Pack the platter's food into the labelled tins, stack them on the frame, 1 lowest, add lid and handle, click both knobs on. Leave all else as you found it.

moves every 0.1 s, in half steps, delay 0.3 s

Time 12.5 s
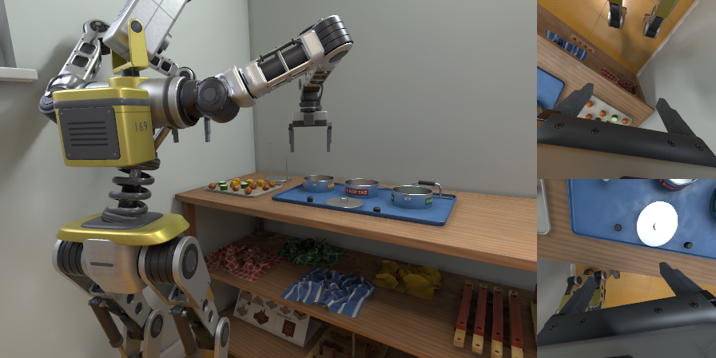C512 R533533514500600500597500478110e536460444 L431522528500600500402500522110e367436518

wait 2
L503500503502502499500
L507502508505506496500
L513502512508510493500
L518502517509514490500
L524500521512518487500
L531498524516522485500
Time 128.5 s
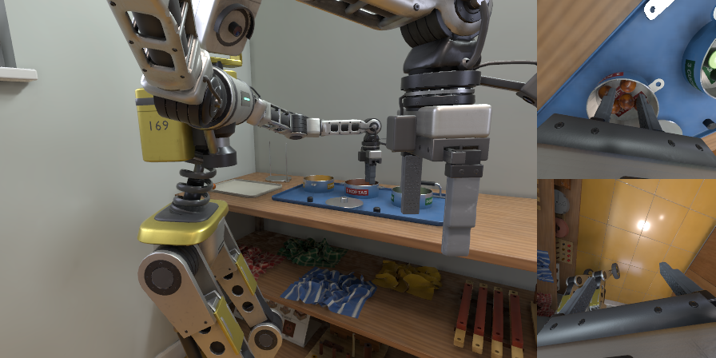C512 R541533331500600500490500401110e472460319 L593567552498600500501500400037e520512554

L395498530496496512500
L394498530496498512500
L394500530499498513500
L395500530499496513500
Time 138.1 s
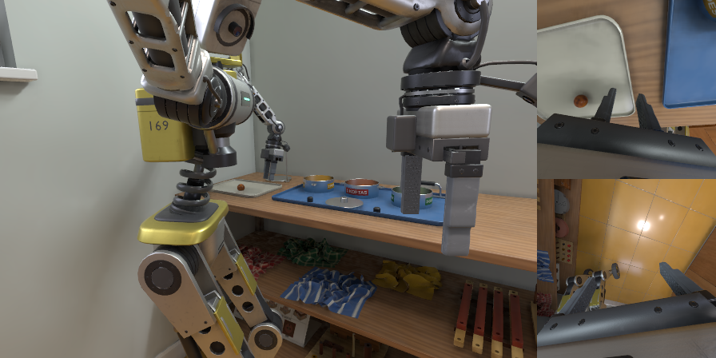C512 R541533331500600500490500401110e472460319 L491569578480597487551499414036e462459563

L417504529498498505500
L436502522498500505500
L464502512
L489500505501500502503
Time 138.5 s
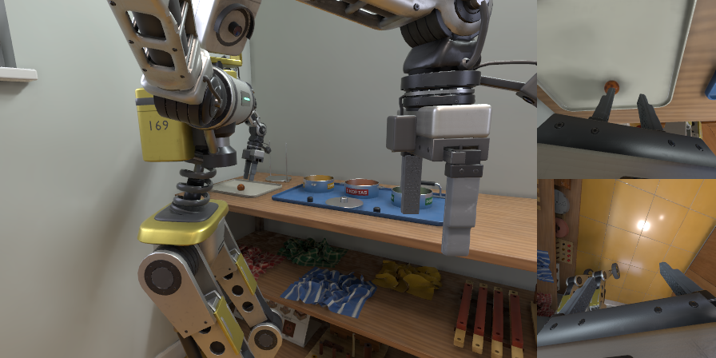C512 R541533331500600500490500401110e472460319 L470570586476596485553499415040e457459561

L500500500
hold
hold
hold
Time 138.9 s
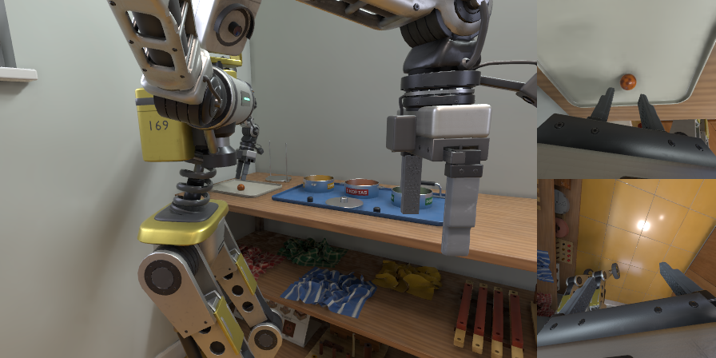C512 R541533331500600500490500401110e472460319 L465570587475596484553500415043e456459561

L502524499
L503548501500500500497e510536520
L501550502
L500538500500500500497
L500518500
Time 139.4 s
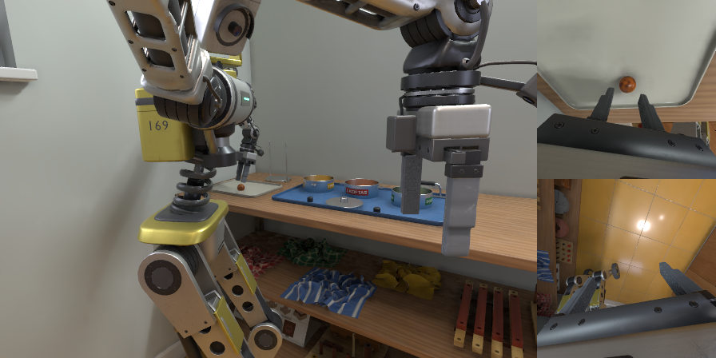C512 R541533331500600500490500401110e472460319 L466575587475595484553500415040e457463563

L500506500500500500497
hold
L500500500500500500497
hold
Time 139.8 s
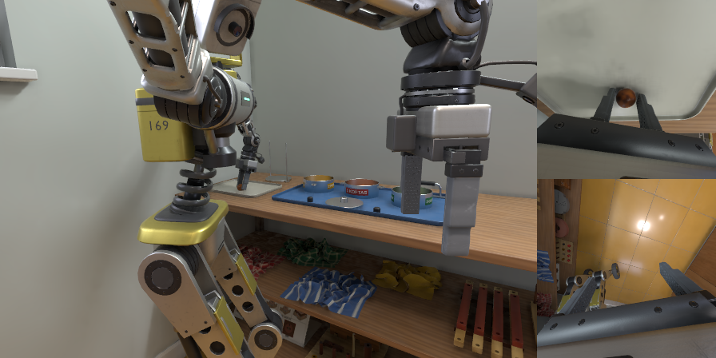C512 R541533331500600500490500401110e472460319 L466580587475595484553500415034e459466565

hold
L504472498500500500497
L511446495501500497500
L542446485
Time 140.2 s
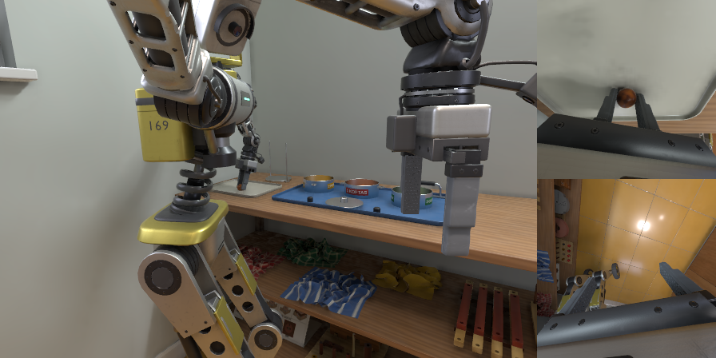C512 R541533331500600500490500401110e472460319 L466581587475595484553500415032e459466565

L574462474502502495500
L590480467502504495500
L596490465503504492500e521500504
L600494464503502492500e523510510
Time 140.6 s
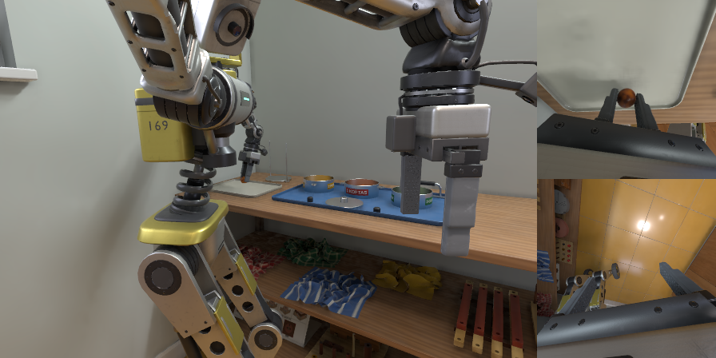C512 R541533331500600500490500401110e472460319 L475570584477596485552500415030e458459562

L600494464503502492500e527514513
L598496464501502493497
L599496466501504493496
L599494466504504494509
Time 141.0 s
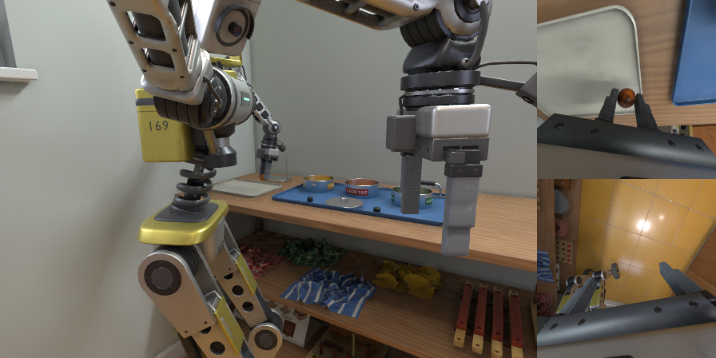C512 R541533331500600500490500401110e472460319 L497568576482598489550500414029e464460563

L598494464503502492497
L598496464503502492500
L598496464503504492500
L598494464503504492496
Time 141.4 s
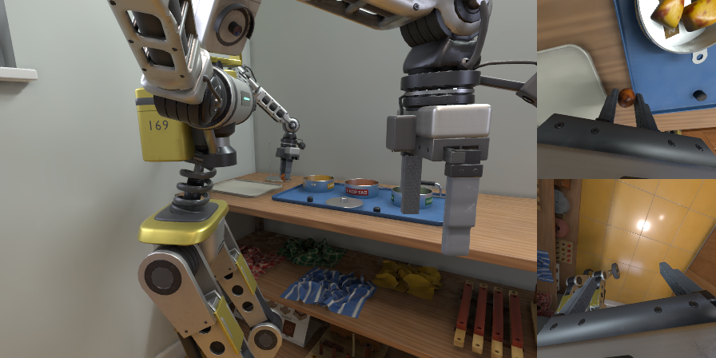C512 R541533331500600500490500401110e472460319 L519567569486599491548499412028e472466567

L599494466504504494509
L599494466504502494497
L598492464503502492509
L598488464503504492500
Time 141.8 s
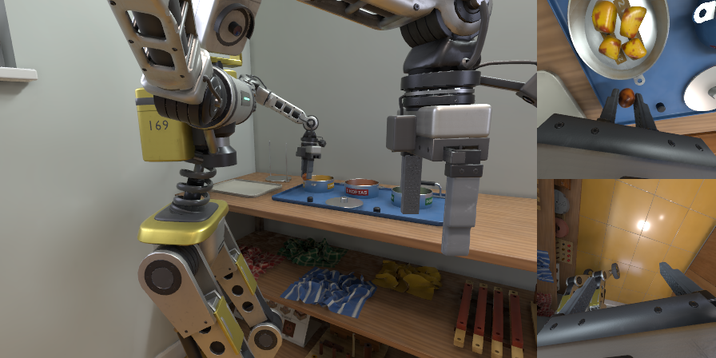C512 R541533331500600500490500401110e472460319 L541566561491599495545499411026e481479570

L599484466504504494500
L599480466506504493500e576582469
L592482467505502491500
L571502473504502494500
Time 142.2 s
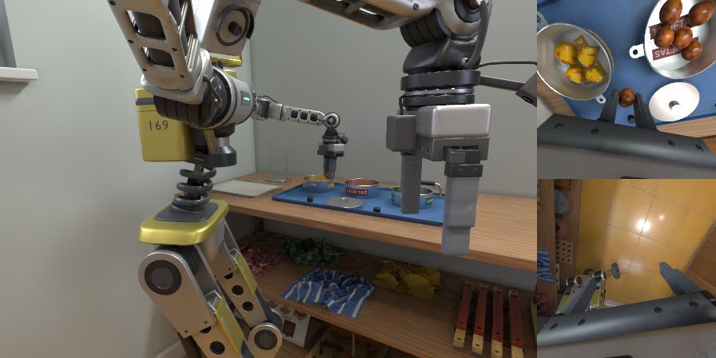C512 R541533331500600500490500401110e472460319 L562563553496600497543499410026e494501569

L544524482
L522520491501502497500
hold
hold
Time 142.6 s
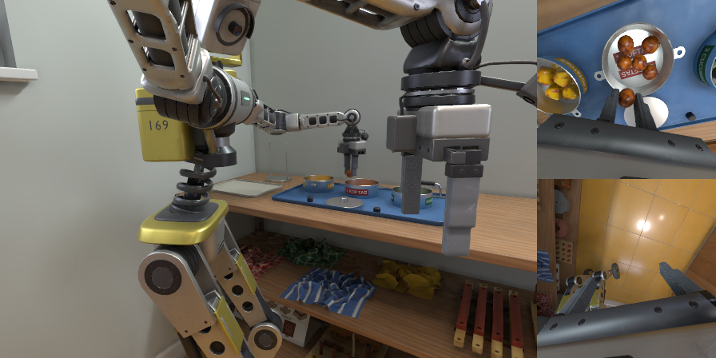C512 R541533331500600500490500401110e472460319 L577562548499600500542500409027e506510563

hold
L500524500
L500546500
L500554500
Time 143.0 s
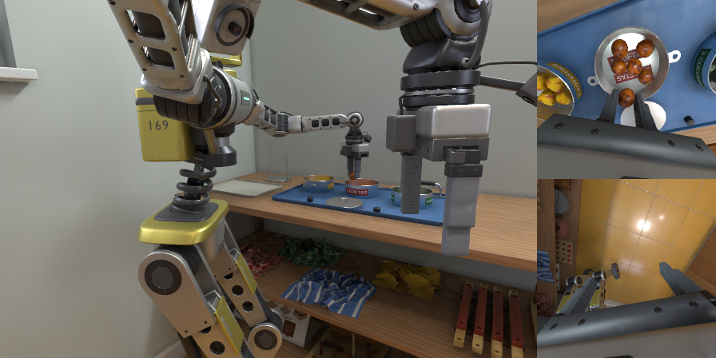C512 R541533331500600500490500401110e472460319 L579564547500600500542500409027e508512561

L500552500
L500542500
L500530500
hold
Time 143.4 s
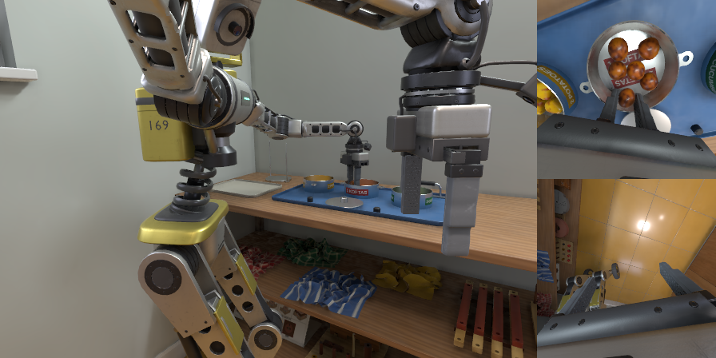C512 R541533331500600500490500401110e472460319 L579575547500600500542500409027e508515560

L500504500
L500500500
hold
L500500500500500500510
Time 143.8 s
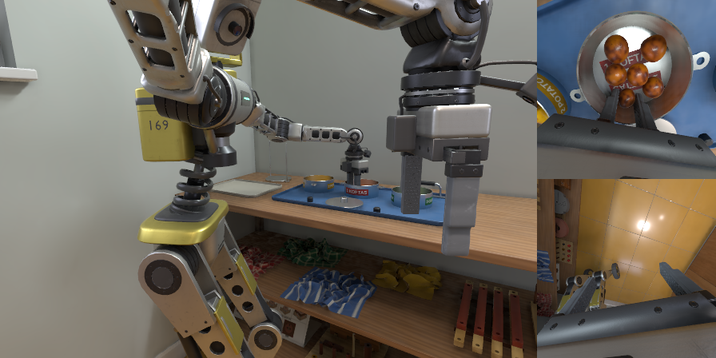C512 R541533331500600500490500401110e472460319 L579579547500600500542500409027e508517559

L500498500
L500492500
L500472500
L500454500500504500496
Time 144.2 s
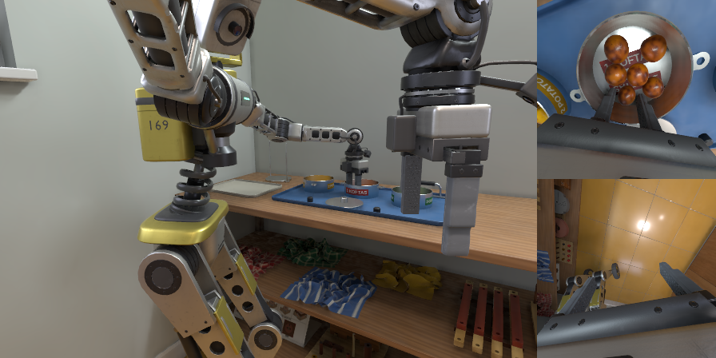C512 R541533331500600500490500401110e472460319 L579579547500600500542500409036e508517559

L500448494500524500500
L500452485498544501495
L500466483498554501500
L500480483500560500496
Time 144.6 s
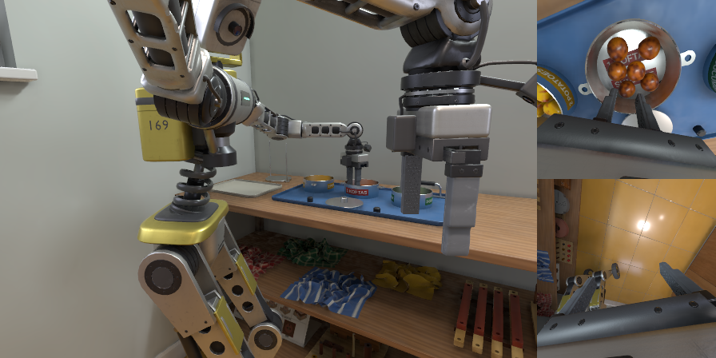C512 R541533331500600500490500401110e472460319 L579570547500600500534500406032e508514561

L498490484500560500500
L500494483500560500495
L500498483500560500500
L500500483500558500500
